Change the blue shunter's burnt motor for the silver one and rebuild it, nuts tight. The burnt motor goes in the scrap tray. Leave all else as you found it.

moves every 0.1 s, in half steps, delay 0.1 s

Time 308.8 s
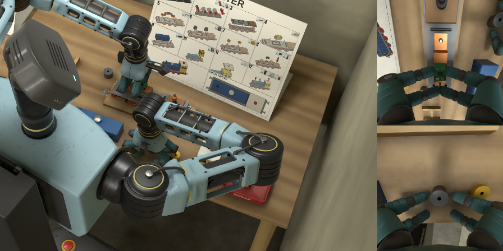C557 R491863457500600500593500464036t519474610i519526611m481525610r481474610e552789415 L480843500499600500466500406012t519514609i519486609m481493606r481507605e408767513

L498514499
hold
hold
hold
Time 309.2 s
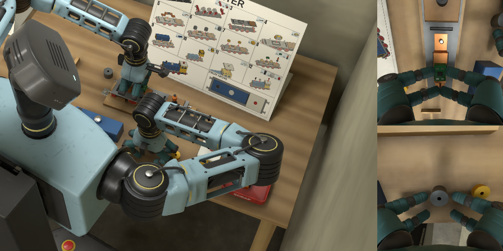C557 R491863457500600500593500464036t519474610i519526611m481525610r481474610e552789415 L480846500500600500466500406012t519514609i519486609m481493606r481507605e408768513

hold
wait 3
Rt500510498i500490498m500490499r500510499 Lt500498499i500505497
Rt500503499i500496499m500496499r500504499 Lt500499500i500499500
Rt500507495i500488493m500489493r500512493 Lt500502500i500498500m500498500r500502500
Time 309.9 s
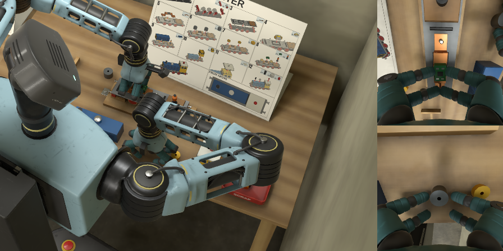C557 R491863457500600500593500464025t519479609i519521610m481520609r481479610e552789415 L480846500500600500466500406014t519515609i519485609m481493606r481507605e408768513

Rt500502499i500497498m500497498r500503498 Lt500504499i500496500m500495500r500505500
Rt500509495i500488492m500489493r500511493 L498500499t500510500i500490500m500486502r500513502
Rt500514492i500482487m500484489r500516489 Lt500512502i500489502m500485504r500515504
Rt500516488i500478482m500481485r500519485 Lt500507501i500493501m500487504r500513504
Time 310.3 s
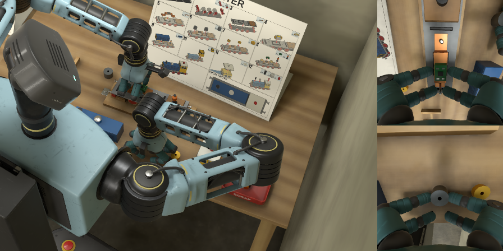C557 R491863457500600500593500464020t519482608i519518607m481513605r481487605e552789415 L480846500500600500466500406026t519521609i519479609m481485607r481514606e408768513

Rt500514489i500480483m500488491r500512491 Lr500508503
Rt500514492i500480486m500494498r500506498 Lr500505502
Rt500511494i500483489m500497500r500503500 Lm500498501
Rt500510495i500485491m500499501r500501501
Rt500508496i500487492m500500501r500500501
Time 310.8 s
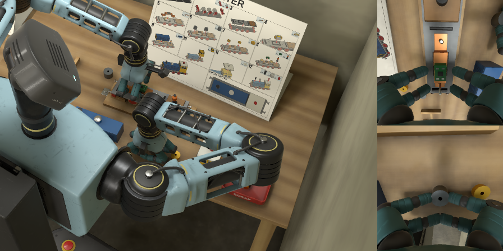C557 R491863457500600500593500464018t519483608i519517608m481505602r481494602e552789415 L480846500500600500466500406035t519526610i519474610m481475610r481525610e408768513

Rt500507497i500489494m500502502r500498502 L499492497m500499500
Rt500506497i500491495m500503502r500497502 L499480497
Rt500505498i500492496m500503502r500496502 L495464502
Ri500493497m500503502 L486450509
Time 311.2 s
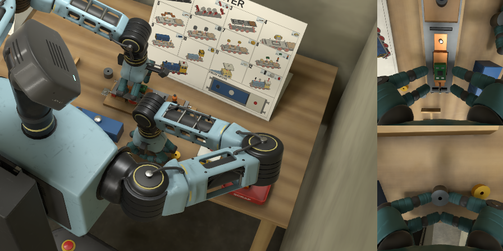C557 R491863457501600500593500464019t519482608i519518609m481508604r481492604e552789415 L480844500500600500466500406035t519526610i519474610m481474610r481526610e408767513

Rt500504498m500503502r500497502 L468452528
Rt500505498m500502501r500498501 L444468551
Rt500505497i500492496r500499500 L425492571e420494512
Rt500506497i500491495m500499499r500501499 L414516582e417504510
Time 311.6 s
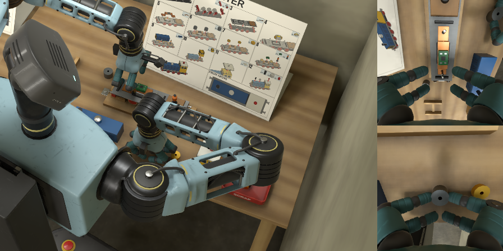C557 R491863457500600500593500464020t519482609i519518609m481511606r481489606e552789415 L476838504500600500466500406035t519526610i519474610m481474610r481526610e402765514

Rr500502499 L412534582502502501500
Ri500490495m500498499r500502499 L416546577
R498494499 L430548565
R498480499i500491495 L444546551
